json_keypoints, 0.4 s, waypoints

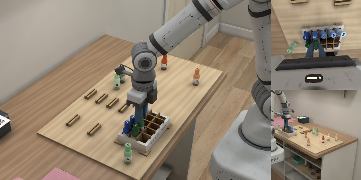R 395 257 103, 0 0 -100, 5 -100 0, 16. Camera -103 1093 894, 43 -69 -58, -84 -55 3
{"arm": {"points": [394.8, 256.7, 223.4, 393.8, 274.9, 103.5, 395.4, 239.2, 103.4]}}

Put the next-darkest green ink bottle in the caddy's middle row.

{"arm": {"points": [395.0, 257.1, 204.9, 394.4, 267.3, 85.0, 395.3, 247.3, 84.9]}}
